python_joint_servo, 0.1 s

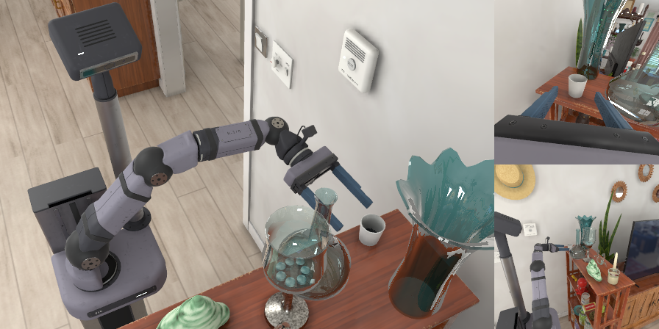R joints -86 35 59 -76 70 -91, 354 570 38, 93 24 -26, 25 -97 0, 92. Torso joints 812. Camera 880 29 943, -61 32 -72, 45 90 1
arm.servo_j([-1.492, 0.616, 1.037, -1.318, 1.227, -1.582])
arm.gripper.move(0.092)
torso.move(0.812)

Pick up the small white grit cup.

arm.servo_j([-1.468, 0.637, 1.006, -1.309, 1.206, -1.597])
